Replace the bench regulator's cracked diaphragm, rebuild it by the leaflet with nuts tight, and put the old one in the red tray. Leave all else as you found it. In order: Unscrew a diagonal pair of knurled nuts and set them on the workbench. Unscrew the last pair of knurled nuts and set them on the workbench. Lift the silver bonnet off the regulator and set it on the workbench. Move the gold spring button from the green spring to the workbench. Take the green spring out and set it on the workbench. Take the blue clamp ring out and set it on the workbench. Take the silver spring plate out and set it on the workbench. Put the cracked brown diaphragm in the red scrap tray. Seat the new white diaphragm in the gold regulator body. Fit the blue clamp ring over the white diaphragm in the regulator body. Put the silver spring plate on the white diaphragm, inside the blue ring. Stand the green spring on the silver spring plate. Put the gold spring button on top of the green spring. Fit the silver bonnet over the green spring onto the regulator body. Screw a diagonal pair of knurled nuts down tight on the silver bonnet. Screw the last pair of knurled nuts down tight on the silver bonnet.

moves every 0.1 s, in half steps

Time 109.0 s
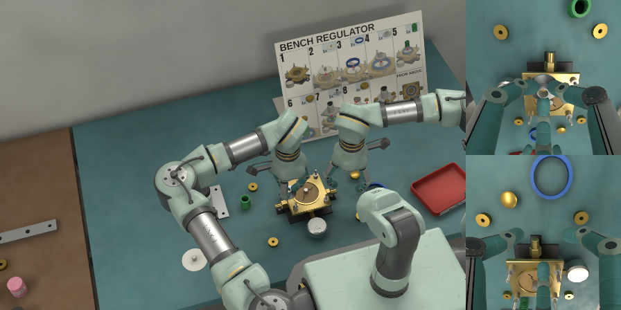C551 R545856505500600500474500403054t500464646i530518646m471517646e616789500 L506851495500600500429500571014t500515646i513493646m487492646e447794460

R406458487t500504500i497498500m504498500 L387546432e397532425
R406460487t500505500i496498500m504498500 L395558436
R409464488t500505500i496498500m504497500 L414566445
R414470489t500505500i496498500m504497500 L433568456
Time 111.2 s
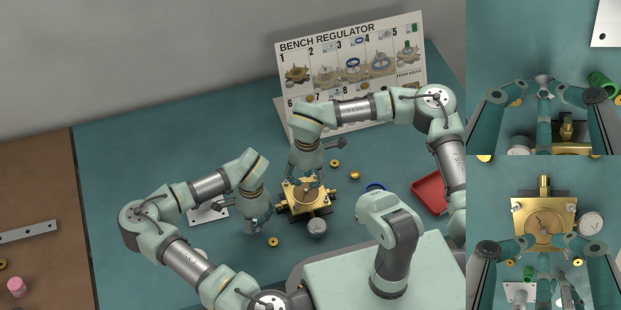C551 R520850503500600500474500404024t500480647i517510647m483510647e590786500 L485867483500600500429500571014t500515646i512492646m486493646e427805443

hold
R503504501 L502510499
R503514501 L502524499
R503532501 L503534498
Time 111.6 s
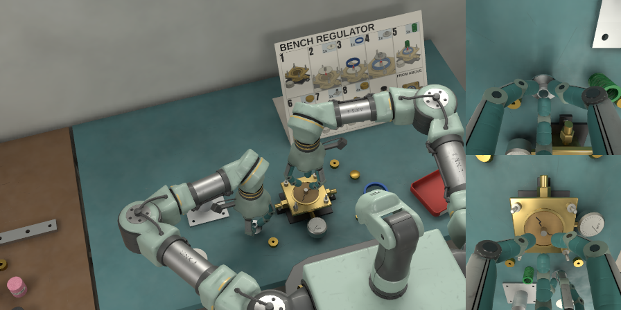C551 R520851503500600500474500404024t500480647i517510647m483510647e590787500 L485870483500600500429500571014t500515646i512492646m486493646e427806443

R503546498 L502534499t500498499i497502498m504502498
R503552498 L502524499t500499500i499501500m502501500
R503548498t500504500i496498500m504498500 Lt500501500i501500500m499500500
R502536499t500505500i495497500m505497500 Lt500502500i502499500m498499500
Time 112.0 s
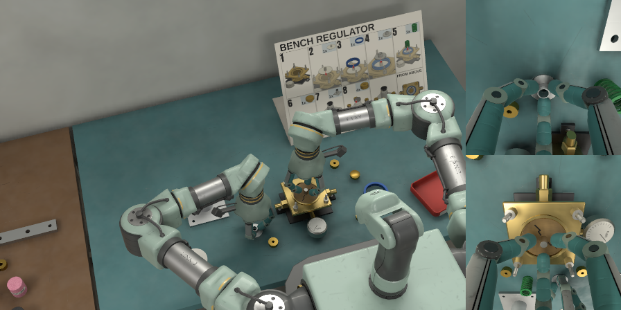C551 R520859503500600500474500404020t500482647i516509647m484509647e590792501 L485874483500600500429500571016t500516646i513492646m485493646e428809443

R502524499t500505500i495497500
Rt500505500i495497500m505497500 Li501499500
Rt500505500i495497500m505497500
Rt500505500i495497500m505497500 L502494499
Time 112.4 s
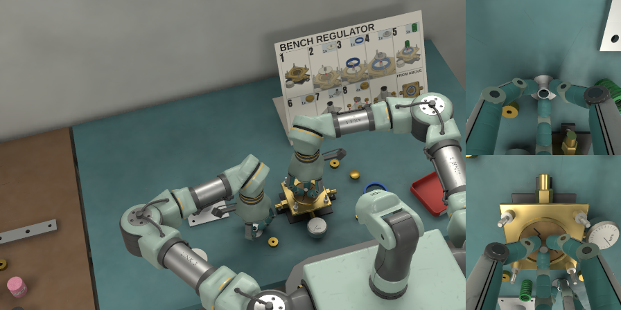C551 R520861503500600500474500404009t500488647i511506648m489507648e590794501 L485874483500600500429500571018t500517646i514492646m484492646e428809443

Rt500501500i498499499m502499499 L502488499t500501500i501499500m499499500
Rt500504497i494497496m506497496 L502474499
Rt500505497i493496496m507496496 L501460497t500502500i502499500m499499500
Ri493497496 L487450492i502499500m499499500
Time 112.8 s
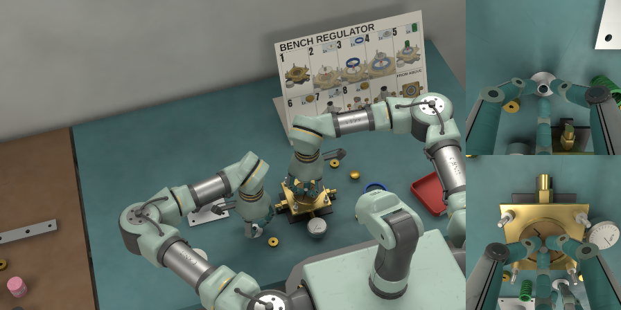C551 R520861503500600500474500404008t500489647i511506647m489506647e590794501 L485870483500600500429500571021t500519646i515491646m483492646e427807443

Rt500504498 L469448480
R502492496 L441452468i502500501m500499501
R502482496 L415460454
R501464497 L396468445
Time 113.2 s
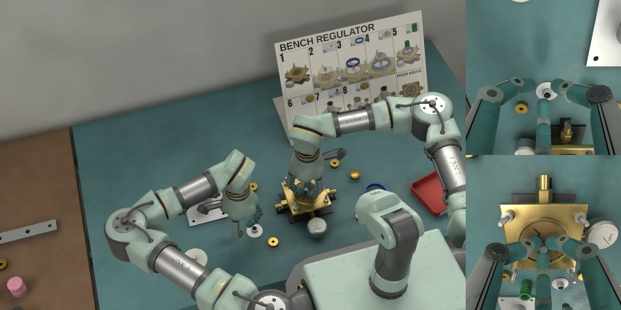C551 R520860503500600500474500404008t500489646i511506647m489506647e590793501 L475863478500600500429500571023t500519646i517490647m483490647e421802437

R503446498 L387476439
R519434499 L385484439
R542430500 L387492439t500501501
R577440503 L399502446
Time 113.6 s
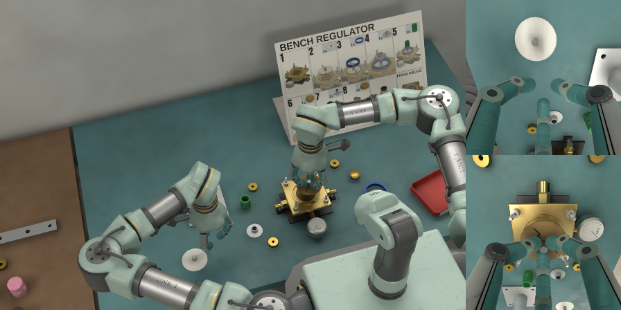C551 R523851503500600501474501404008t500489646i511506647m489506647e592787501 L457861468500600500429500571024t500520647i518490647m483490647e411800418

R607454504 L418510455
R630472505 L442516469
R640488505 L466518480
R644498505 L485514489
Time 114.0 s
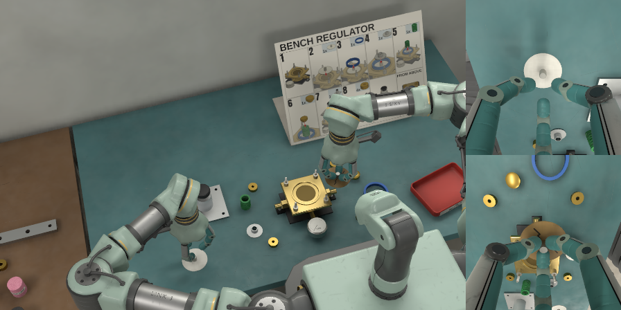C551 R543847504500600501474501404008t500489646i511506647m489506647e611784500 L447864463500600500429500571024t500520647i518490647m483490647e407800406

R644506505
R643512503
R642516504
R642520504
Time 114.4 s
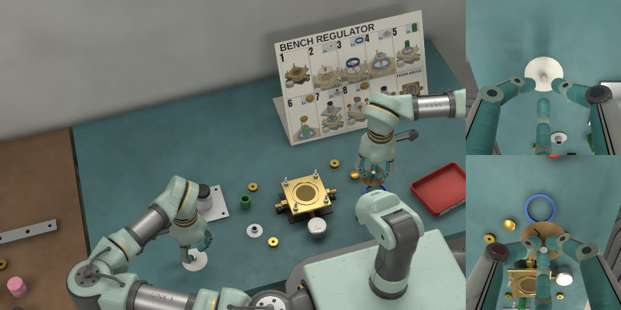C551 R566849505500600501474501404008t500489646i511506647m489506647e633785494 L447865463500600500429500571024t500520647i518490647m483490647e407801405

R642522504
R642526504
R640528505
R637532505
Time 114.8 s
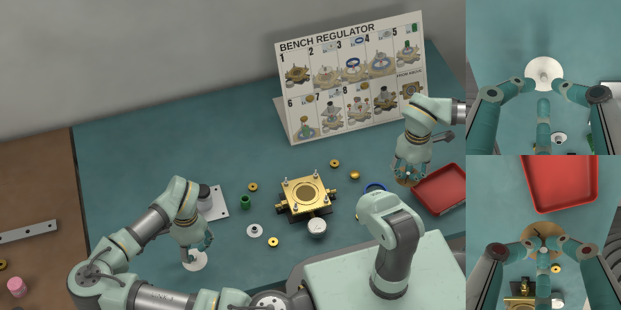C551 R588853506500600500474500404008t500489646i511506647m489506647e652788484 L447865463500600500429500571024t500520647i518490647m483490647e407801405

R633536503499500498500
R620538502
R603538502
R573534500
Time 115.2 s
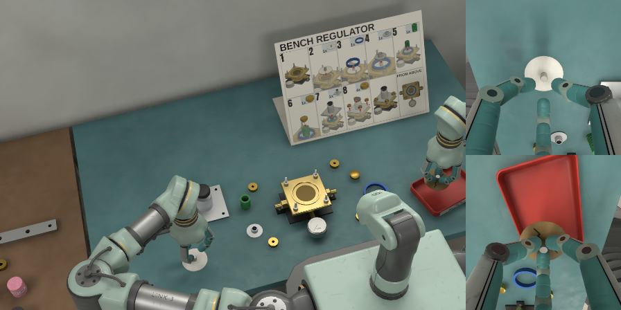C551 R607859507500600500474500404008t500489646i511506647m489506647e666792473 L447864463500600500429500571024t500520647i518490647m483490647e407801406

R546528500
R524516500 L499498498
hold
hold
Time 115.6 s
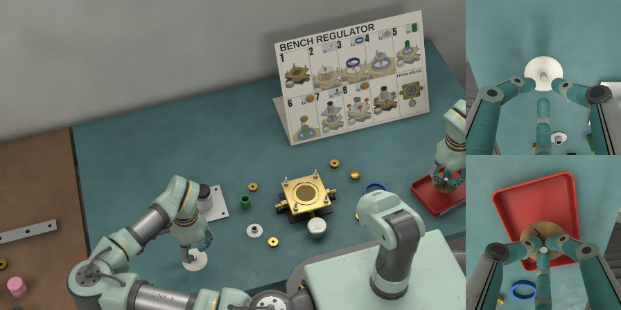C551 R611863507500600500474500404008t500489646i511506647m489506647e670794469 L447865463500600500429500571024t500520647i518490647m483490647e407801406

R501498497
hold
Ri494497497m507497496
hold
R499498498
R496498498 L499498498
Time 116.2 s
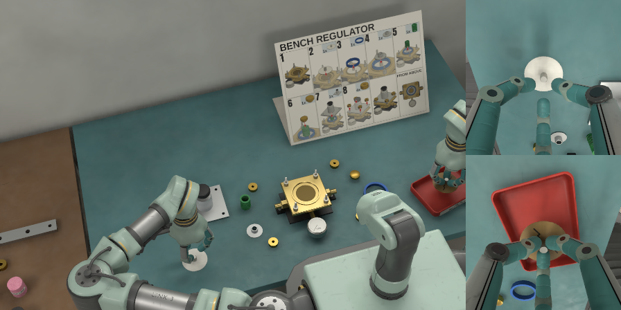C551 R611863507500600500474500404008t500489646i511506647m489506647e670794469 L447864463500600500429500571024t500520647i518490647m483490647e407801406

hold
hold
hold
hold
R501506497t500505498i493496497m508497496 L501508497500502500500
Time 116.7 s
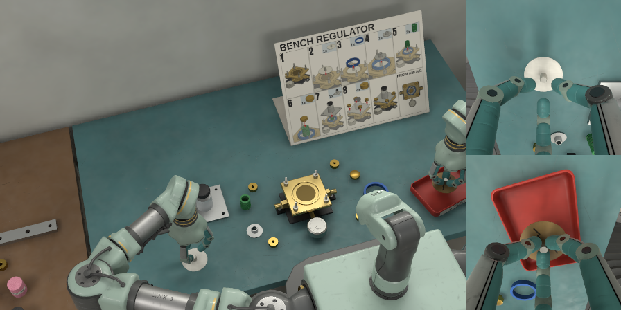C551 R611863507500600500474500404008t500489646i511506647m489506647e669794470 L447865463500600500429500571024t500520647i518490647m483490647e407801405

R501518497m508496496 L499520498
R501538497e496510508 L499538498
R500550500e494516509 L501548497t500495500i495502500m505502500
R500548500e493512507 L501544497t500494500i495503500m505503500
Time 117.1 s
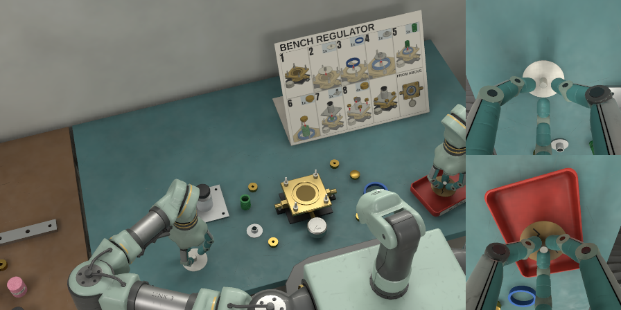C551 R611867507500600500474500404008t500489647i511505647m490506647e669795470 L446869463500600500430500571022t500519647i517491647m484491647e407802406

R501540497t500504498i494497497m506497497 L501534497t500494500i495503500m505503500
R501522497t500501499i498499499m502499499 L501518497t500494499i494503499m505503499
R501508497t500499500i501500500m499500500 Lt500494499i495503499m505503499
Rt500498500i502501500m498501500 Lt500497500i495503500m503502500
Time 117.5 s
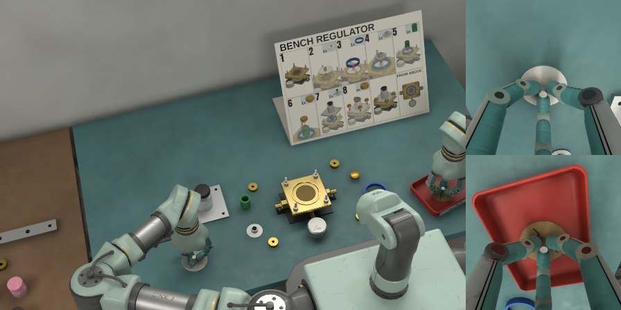C551 R611873507500600500474500404009t500488647i511506647m489507647e668797471 L447874463500600500430500571009t500512647i511494647m489494647e407805406

Rt500497500i503502500m497502500 Lt500497499i496502498m504502498
Rt500496500i504503500m496502500 Lt500494496i493504495m508504495
Rt500496500i505503500m497502500
R499494498i504503500m497502500 Lt500495497m507504496
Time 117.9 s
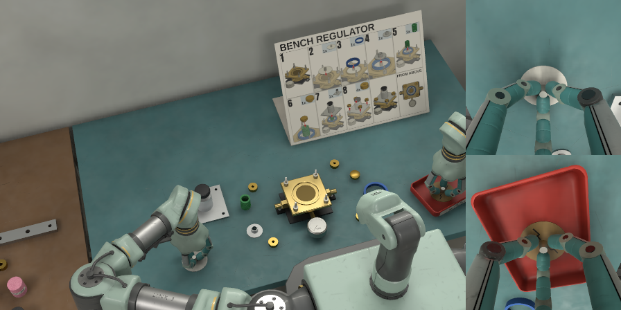C551 R611873507500600500474500404016t500484647i514508647m486508647e668797471 L447874463500600500430500571008t500512646i511494646m490494646e407805406

R501486497t500498500i503503500
R501470497i501501500 L499488498
R499458498t500497500i502501500m498501500 L503478501
R494454499 L517464507
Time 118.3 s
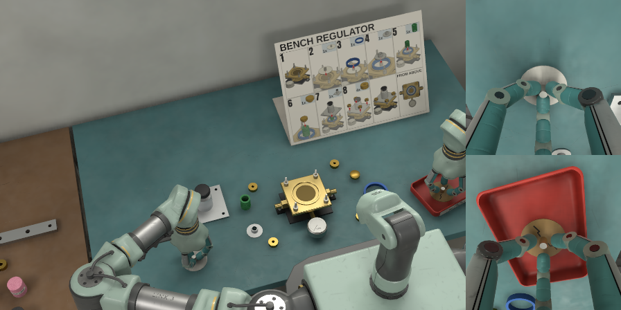C551 R611870507500600500474500404022t500481647i517510647m484510647e669796470 L447873463500600500430500571008t500512646i511494646m490494646e407804406

R486458500t500496500i503502500m497502500 L537454518
R471464501t500496500m497502500 L566448532
R457470501t500496500i503502500m496502500 L591444547
R443474498t500496500i503502500m496502500 L610446557
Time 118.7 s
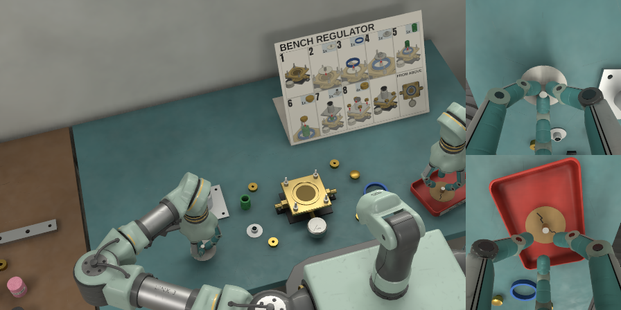C551 R607864507500600500474500404030t500476647i520512647m480512647e667794472 L455866468500600500430500571008t500512646i511494646m490494646e409802414

R431478499t500496500i503502500m496502500 L619448563e560480626
R424482499t500496500i504502500m496502500 L624450563e568476626
R421486499t500497500m497502500 L626452563
R421490499t500495500i505503500m495503500 L626456563
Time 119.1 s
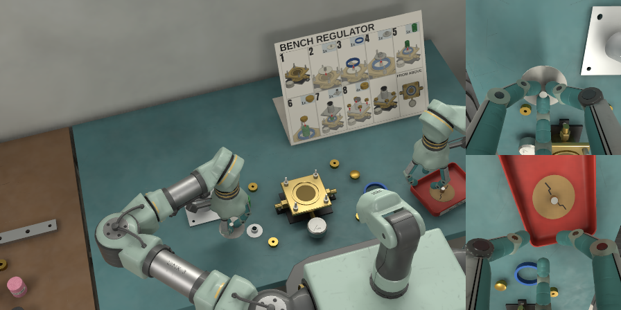C551 R596861508500600500474500404040t500472647i524514647m476514647e659792480 L474858478500600500430500571008t500512646i511494646m490494646e419798434

R420490500m497502500 L626458563
R420492500t500495500i505503500m495503500 L628460565
R418496498 L628464565
R421500499t500495500i505503500m495503500 L628468565
